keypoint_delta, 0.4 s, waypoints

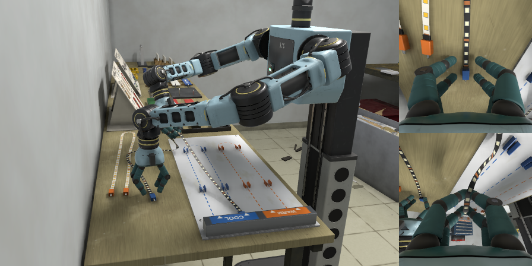R -87 432 1207, 33 87 -38, 75 0 66, 0, tips 19 -1 131, 19 7 133, -19 4 132, -19 -5 132. L -144 517 962, 0 100 0, 94 0 34, 31, tips 19 24 131, 19 -23 131, -19 -24 131, -19 24 131. Base. Camera 542, 0 33 94, 100 -1 0

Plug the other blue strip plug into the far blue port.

R500500500496500497503500503t500530476i500454459m500458461r500543460 L501513500500500499500499499i500500499m500500500r500500500
